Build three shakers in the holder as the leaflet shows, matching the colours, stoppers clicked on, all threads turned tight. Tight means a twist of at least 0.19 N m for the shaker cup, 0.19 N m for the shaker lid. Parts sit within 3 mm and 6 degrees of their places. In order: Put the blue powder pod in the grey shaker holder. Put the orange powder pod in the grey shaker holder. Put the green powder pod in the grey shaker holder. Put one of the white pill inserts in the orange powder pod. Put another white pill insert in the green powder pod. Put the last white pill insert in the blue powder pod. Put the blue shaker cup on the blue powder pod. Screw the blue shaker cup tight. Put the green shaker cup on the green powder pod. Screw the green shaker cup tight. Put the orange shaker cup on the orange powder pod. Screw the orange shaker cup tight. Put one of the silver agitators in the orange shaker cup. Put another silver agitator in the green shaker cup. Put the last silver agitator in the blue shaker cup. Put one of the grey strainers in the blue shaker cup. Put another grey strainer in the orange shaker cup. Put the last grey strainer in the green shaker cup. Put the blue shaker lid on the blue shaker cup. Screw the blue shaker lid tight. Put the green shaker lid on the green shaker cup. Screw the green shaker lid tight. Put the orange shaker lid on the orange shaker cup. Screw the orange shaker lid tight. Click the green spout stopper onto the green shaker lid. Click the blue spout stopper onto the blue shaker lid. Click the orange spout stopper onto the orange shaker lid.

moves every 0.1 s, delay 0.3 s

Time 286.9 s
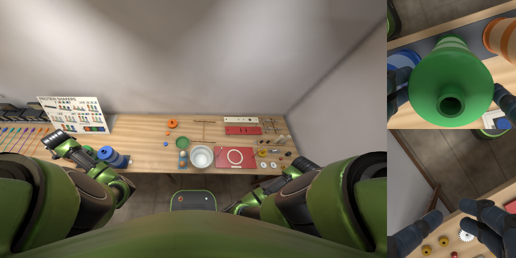C560 R626687272500600500412499548016t500483645i512516647m488516647e540653236 L335679315500600500408500540080t500549645i512452646m488451646e418649260

L500499499500428500500i500497500
L500499500500425501500
L500499499499425501500
L499498499499432501500
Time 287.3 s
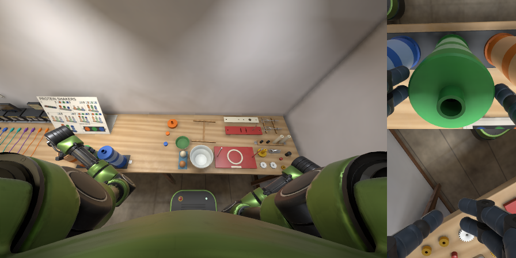C560 R626687272500600500412499548016t500483645i512516647m488516647e540653236 L335679314501600500400501495092t500555645i512446646m488446647e415648264

L500498498499443501500t500495500i500505500m500504500
L500498499499463500500t500487500i500512500m500512500
L500498499499481500500i500512500m500512500
L500498499t500495500i500504500m500504500
